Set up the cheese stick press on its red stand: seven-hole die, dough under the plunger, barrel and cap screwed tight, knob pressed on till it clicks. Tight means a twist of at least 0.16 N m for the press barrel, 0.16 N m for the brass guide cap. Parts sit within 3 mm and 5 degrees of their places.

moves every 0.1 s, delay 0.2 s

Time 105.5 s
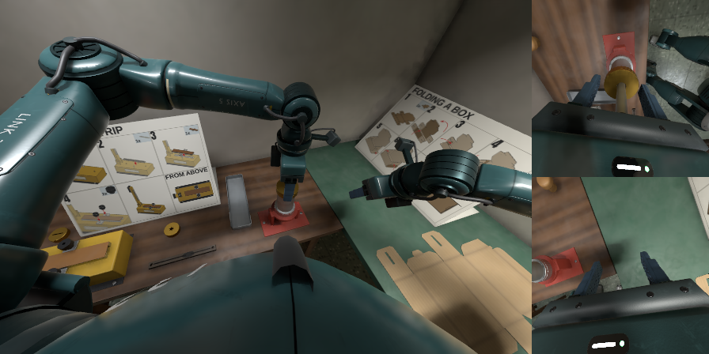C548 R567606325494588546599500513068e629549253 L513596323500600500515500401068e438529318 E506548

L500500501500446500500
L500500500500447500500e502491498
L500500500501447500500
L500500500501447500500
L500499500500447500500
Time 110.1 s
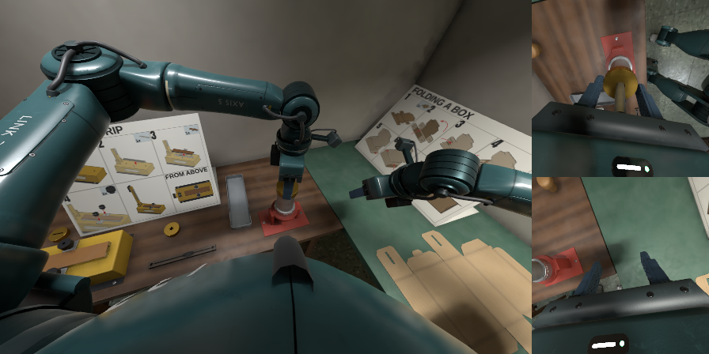C548 R567605325494588546599500513068e629549254 L513596323500600500487500401063e438530319 E506548

hold
hold
hold
L499495501e500494499
L496486502500499500500
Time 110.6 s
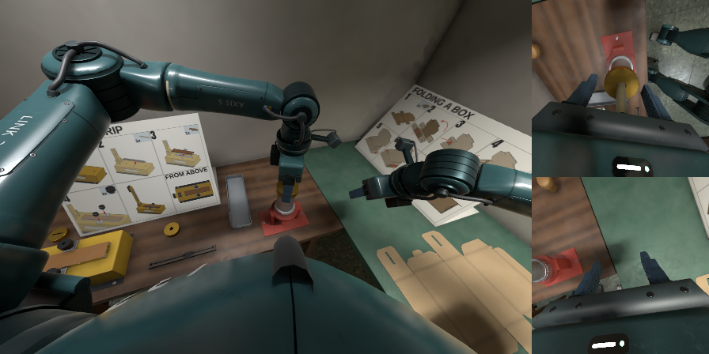C548 R567605325494588546599500513068e629549253 L513596323500600500486500401078e438530319 E506548

L486481506500496498500
L471485511500492496500
L464493519500487494500
L467502528502483492500
L480511537504478490500
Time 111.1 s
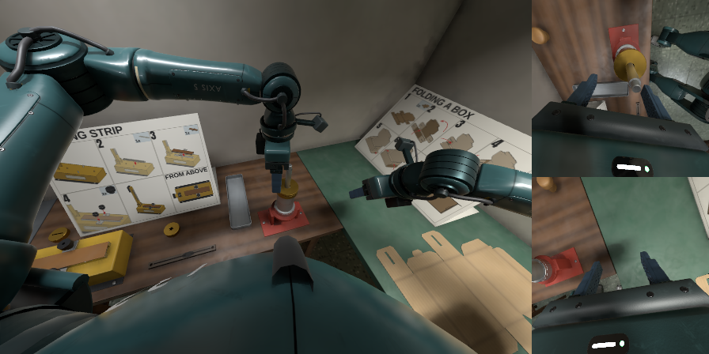C548 R567605325494588546599500513068e630549253 L502589329506600500498500400078e424527316 E506548

L496518548506472487500
L509522555508469486500
L517524556509468486500e510514505
L521523554509469487500e518516507
L523523554510470487500e524519508
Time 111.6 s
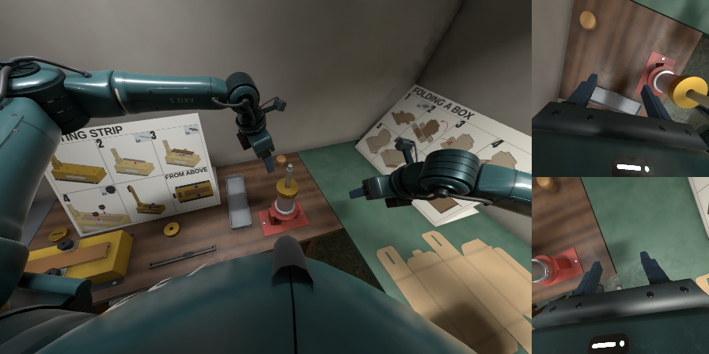C548 R568605325494588546599500513068e630549253 L501599355524595520550506413078e418535316 E506548

L524525552510471488500
L522529549509474489500
L519532541507480491500
L514533529505487494500
L509530518503493497500
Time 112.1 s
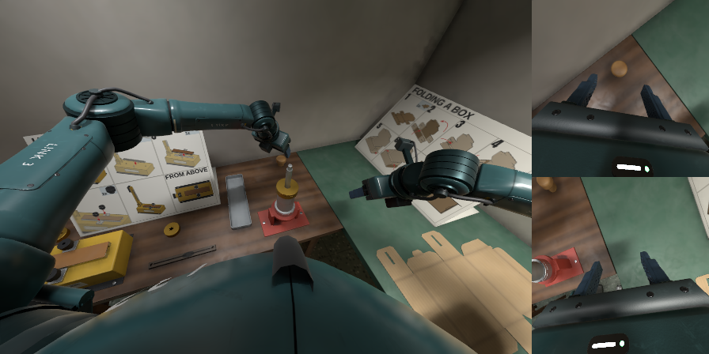C548 R567605325494588546599500513068e629549253 L512614382526585547586501449078e434548319 E506548

L506522510
L504514505
L502508502
L501504500
L501501500
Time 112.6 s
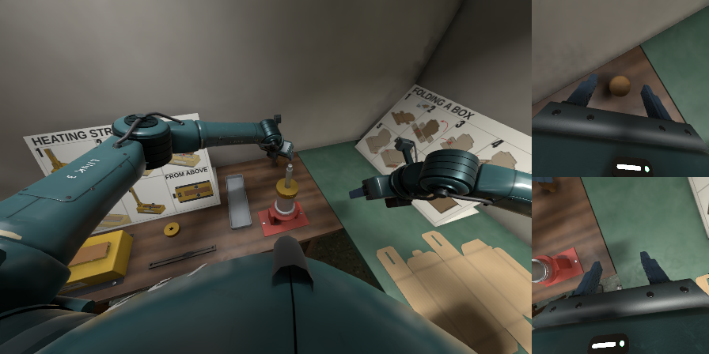C548 R567605325494588546599500513068e629549254 L514625387525583550589500455078e442556319 E506548

hold
hold
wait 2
L501507501500500500481
L502515503
L502517503
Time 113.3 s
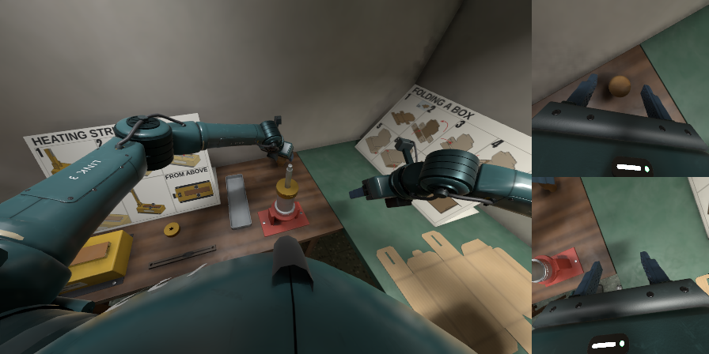C548 R567605325494588546599500513068e629549254 L515627388525583550589500455074e443557319 E506548

L502514502
L502509501
L501505501
hold
hold
